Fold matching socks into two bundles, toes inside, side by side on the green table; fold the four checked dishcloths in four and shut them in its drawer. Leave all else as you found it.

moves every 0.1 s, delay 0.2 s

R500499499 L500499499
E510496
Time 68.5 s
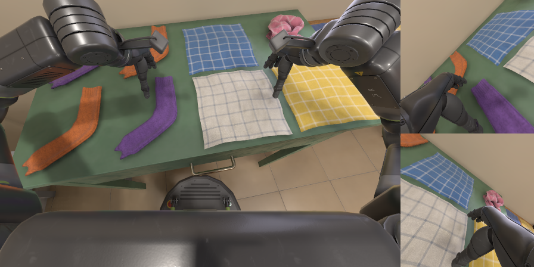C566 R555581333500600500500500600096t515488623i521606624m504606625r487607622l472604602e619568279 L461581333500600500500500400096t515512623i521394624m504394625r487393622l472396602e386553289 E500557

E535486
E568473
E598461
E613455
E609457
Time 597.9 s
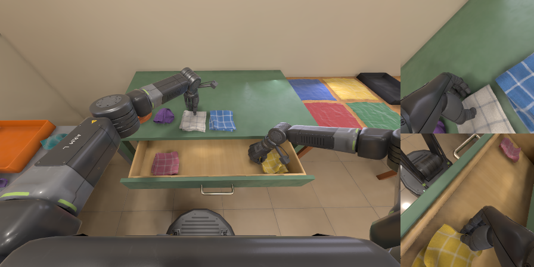C552 R574662331542591501409542499000t515536625i522549625m502549627r488547622l473549609e618563288 L493630391500597474502474403035t515478625i521429626m504428625r488427621l472426609e444566317 E500552

R486498499
R486498499500499502500
R487498499500500503500
R489498499500500503500
R491497499500500503500
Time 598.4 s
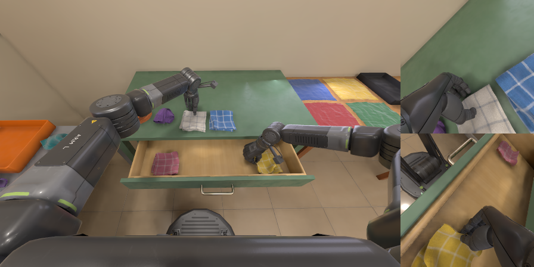C552 R567662331540592501408540499000t515536625i522549625m502549627r488547622l473549609e616564290 L493631390500597474502474403035t515478625i521429626m504428625r488427621l472426609e444566317 E500552

R494498499
hold
hold
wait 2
R501497499500500503500
R502496499500500507500
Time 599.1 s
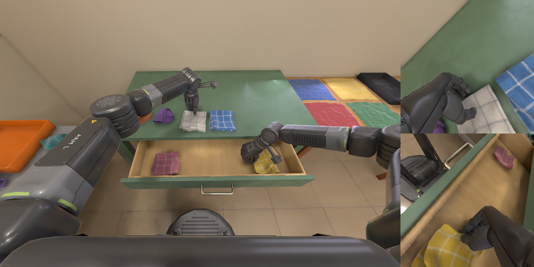C552 R565662331537593501407537498000t515536625i522549625m502549627r488547622l473549609e616564291 L493630390500597474502474403035t515478625i521429626m504428625r488427621l472426609e444566317 E500552

R504496499500500510500
R505496499500500511500
R506497499499500512500
R506498499499500513500
R508499499500500513500
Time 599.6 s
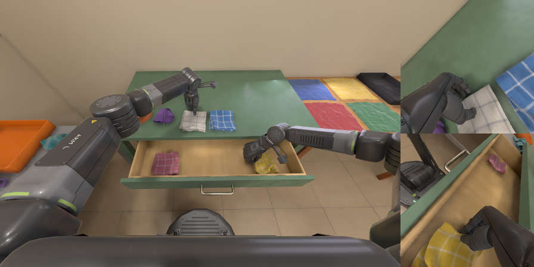C552 R566661331524597500403524498000t515536625i522549625m503549627r488547622l473549609e620566285 L493630390500597474502474403035t515478625i521429626m504428625r488427621l472426609e444566317 E500552

R509499499500500513500
R509500499500500513500
R509500499500500512500e504506490
R509501499500500510500
R507501499500500508500
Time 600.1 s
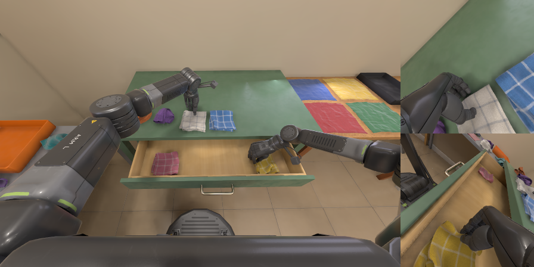C552 R570661331501600500400501498000t515536625i522549625m503549627r488547622l473549609e623570278 L493630391500597474502474403035t515478625i521429626m504428625r488427621l472426609e444566317 E500552

R504501499500500505500
hold
hold
hold
R497499499500500495500
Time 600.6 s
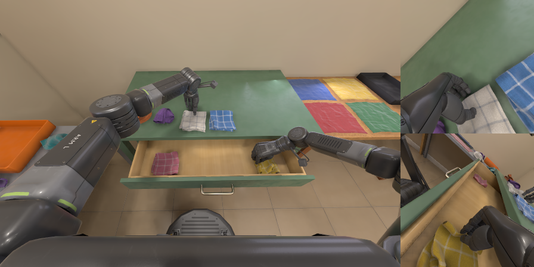C552 R572662331491600500400491498000t515536625i522549625m503549627r488547622l473549609e624572276 L493630391500597474502474403035t515478625i521429626m504428625r488427621l472426609e444566317 E500552

R495499499500500491500
R492499499500500487500
R491499499501501485500
R490499499501501483500
R491499499500500483500e490487520
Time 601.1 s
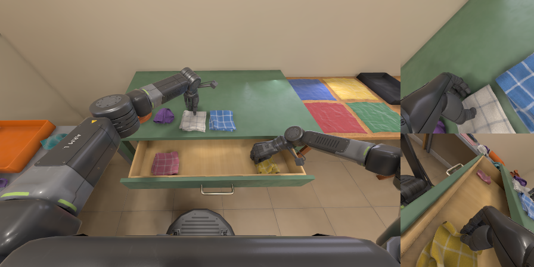C552 R571662331505600500400505498000t515536625i522549625m503549627r488547622l473549609e623569280 L493630391500597474502474403035t515478625i521429626m504428625r488427621l472426609e444566317 E500552

R490500499500500483500
R490500500501500484500
R491500500501500486500
R493500500501500488500
R496500499500500493500t504533485
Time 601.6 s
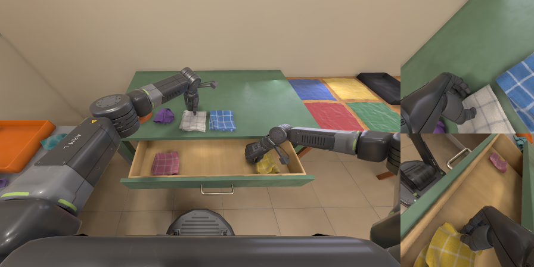C552 R567662331535594501406535499000t515537625i522549625m503549627r488547622l473549609e617564289 L493630390500597474502474403035t515478625i521429626m504428625r488427621l472426609e444566317 E500552

R498499499500500497500
hold
hold
R497499499500500499500t504532485i497483492
R495499498t503523491i498493497m502496496r499505500l499504501
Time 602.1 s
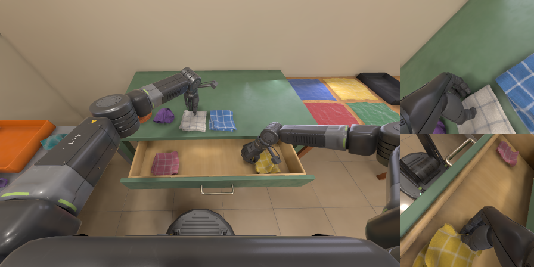C552 R567663331541591501409541499000t515537625i522549625m503549627r488547622l473549609e615563292 L493630390500597474502474403035t515478625i521429626m504428625r488427621l472426609e444566317 E500552

R493499498499500499500t501504497i499505499m500510500r499512500l498510501
R492498499t501491500i500514500m501512500r500516501l499515500
R491498499500500499500t500487500i499514500m501515499r500517501l500516500
R490498499t500487501i500513500r501508499l501509499
R489497499t500494500i500505499m500505499r500504499l501505499
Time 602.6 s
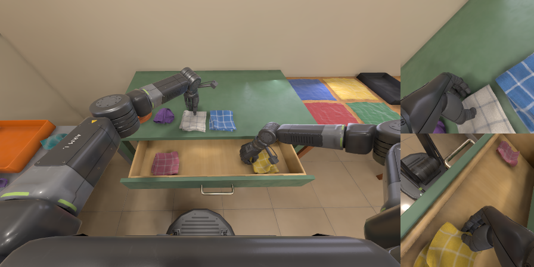C552 R564662331542591500409542499009t515535624i521559625m503559626r487560622l471561610e613563293 L493630390500597474502474403035t515478625i521429626m504428625r488427621l472426609e444566317 E500552

R488497499t500499501i500501500
R489496499t500501500i500499500
R490496499t500501500e494497506
R491495500
R491495500
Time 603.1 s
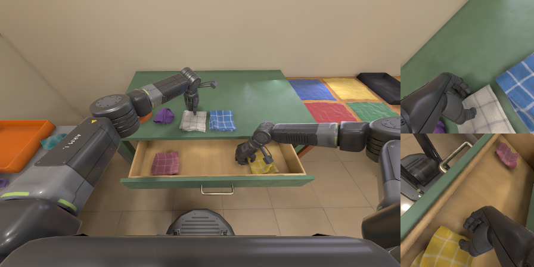C552 R559662331542591500409542499024t515527624i521567625m504567625r487567622l473569609e611563296 L493630390500597474502474403035t515478625i521429626m504428625r488427621l472426609e444566317 E500552

R492495499
R494494499
R496496499
hold
R499499499
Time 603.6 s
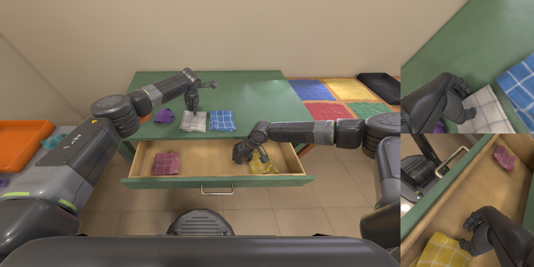C552 R556660331542591500409542499024t515527624i521566625m504567625r487567622l473569609e610562297 L493631390500597474502474403035t515478625i521429626m504428625r488427621l472426609e444566317 E500552

hold
hold
R500489499500501502500t500497500i500503500m500503500r500503500l500503500
R500480499500503503500
R500476499500504504500
R500478499500505504500
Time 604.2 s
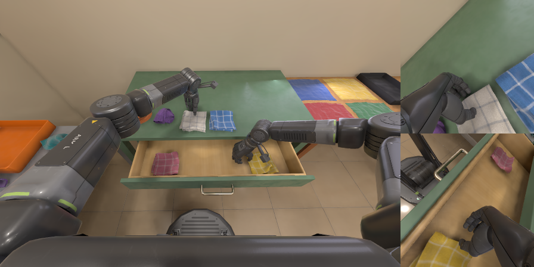C552 R556656331540592500408540500028t515525624i521569625m504569625r487569622l473571609e611561296 L493631390500597474502474403035t515478625i521429626m504428625r488427621l472426609e444566317 E500552

R502482500500506504500
R503486499500508503500
R505487500500510503500
R507488500499512503500
R511488499499514502500
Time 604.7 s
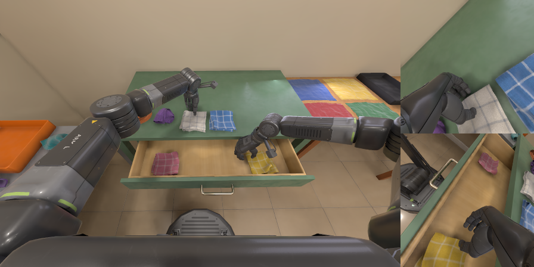C552 R557648331534594495407534512030t515525624i521569625m504569625r487570622l473572609e617558291 L493631391500597474502474403035t515478625i521429626m504428625r488427621l472426609e444566317 E500552

R513489498499516502500e511494487
R514490498499517503500e512493485
R515491498499518503500
R516492498499519502500
R517493498499519502500
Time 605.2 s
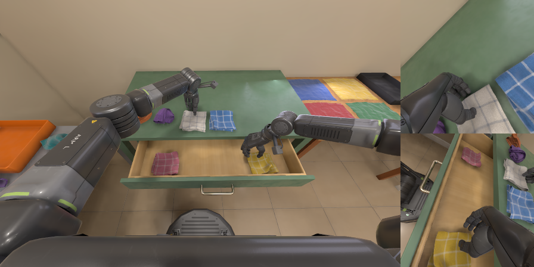C552 R563643330526595485412530537030t515525624i521569625m504569625r487570622l473572609e623555283 L493631391500597474502474403035t515478625i521429626m504428625r488427621l472426609e444566317 E500552

R517495498499519502500
R516496498500518502500
R514498497500517503500
R513498497500517503500
R513499497500517502500
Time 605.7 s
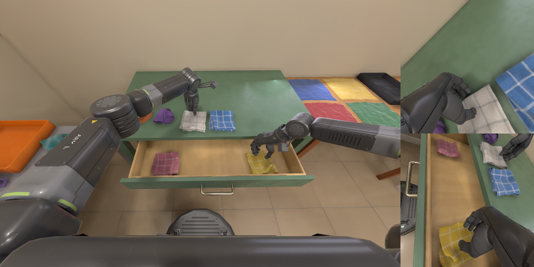C552 R572641329516596477427527563030t515525624i521569625m504569625r487570622l473572609e628554274 L493631391500597474502474403035t515478625i521429626m504428625r488427621l472426609e444566317 E500552

R513499497500516502500
R512500497501515502500
R512500497501515502500
R511501497501515502500
R511502496500515502500
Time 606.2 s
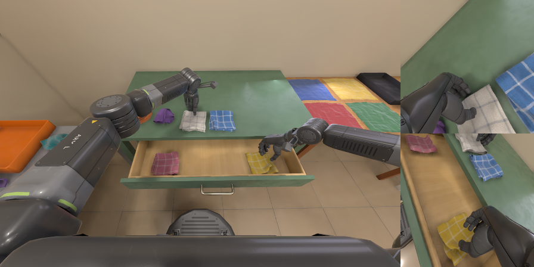C552 R579642328503597474449524583030t515525624i521569625m504569625r487570622l473572609e632554266 L493631391500597474502474403035t515478625i521429626m504428625r488427621l472426609e444566317 E500552

R511502496500514502500
R510502497501513501500
R509503497501512501500
R508503496501512501500
R508503496501511501500
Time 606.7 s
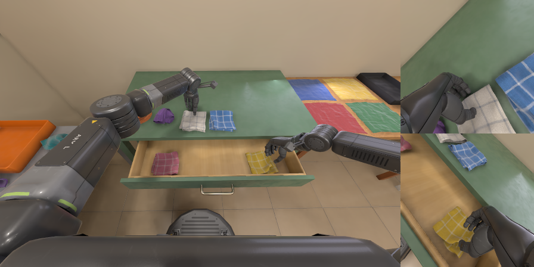C552 R583643327495597475467522592030t515525624i521569625m504569625r487570622l473572609e634555260 L493631391500597474502474403035t515478625i521429626m504428625r488427621l472426609e444566317 E500552

R507503497501509501500
R504502498500506501500
hold
hold
R499504499500496499500
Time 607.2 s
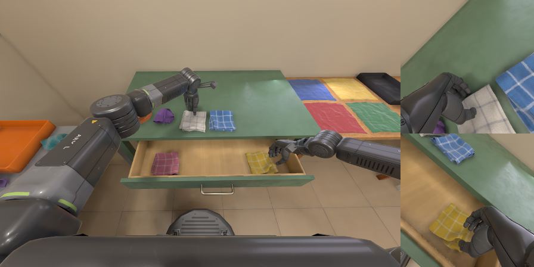C552 R586645326490597477480521596030t515525624i521569625m504569625r487570622l473572609e635555257 L492631391500597474502474403035t515478625i521429626m504428625r488427621l472426609e444566317 E500552

R499509498500492498500
R499514497499489497500e497500512
R499516497499488497500
R499517498499489497500
R499518497499490497500
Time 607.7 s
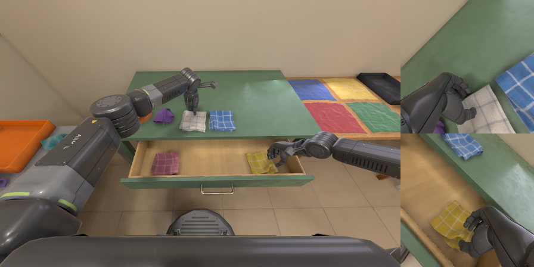C552 R586650325497597475468523592030t515525624i521569625m504569625r487570622l473572609e633555261 L493631391500597474502474403035t515478625i521429626m504428625r488427621l472426609e444566317 E500552

R499518498500492498500
R499517498500493498500
R499515498500495498500
R499512499499496499500
R499507499
